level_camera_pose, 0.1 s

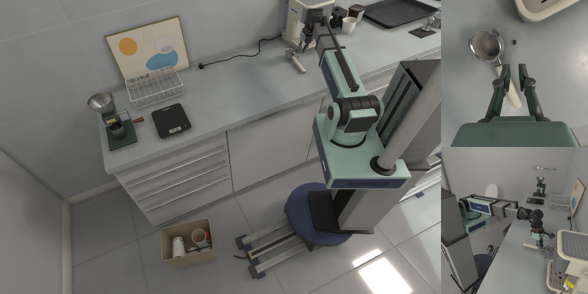R 412 827 1412, -8 96 26, 100 9 -2, 15. Base. Camera 1815, -7 76 64, 100 10 0
R603707603492596526600509498015 B500500500

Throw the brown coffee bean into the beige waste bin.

R603712609492596526600508498015
